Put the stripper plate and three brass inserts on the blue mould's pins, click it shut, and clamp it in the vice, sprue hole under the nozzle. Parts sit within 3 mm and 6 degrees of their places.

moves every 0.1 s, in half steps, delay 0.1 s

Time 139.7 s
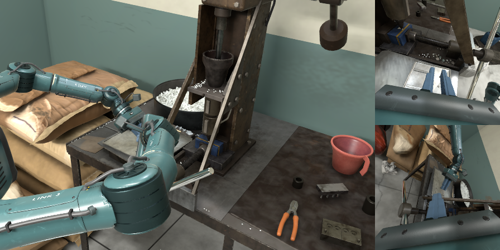C530 R474637468468551579515420558000e487591351 L476676525570558458448501415016e370620526

R476524530527538543500
R486520521527540545500
R495520510524542548500
R504520499523546549500e491594484
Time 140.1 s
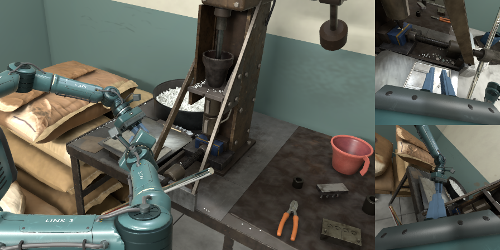C530 R468642474480524595555423532000e489611350 L476676525570558458448501415016e370620526

R511520488522548548500e485588484
R517524477519548548500e480586481
R523528466517546546500e474582477
R525532456515546543500
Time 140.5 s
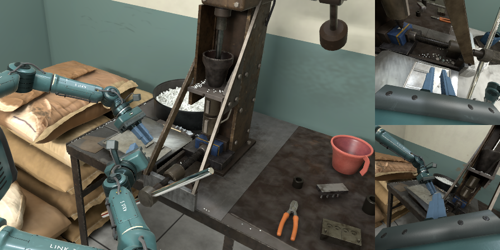C530 R470647472510507599586448495000e486631347 L476676525570558458448501415016e370620526

R524532452512544540500
R522534450509542537500
R521534449508538533500
R517532450506534527500e470548481
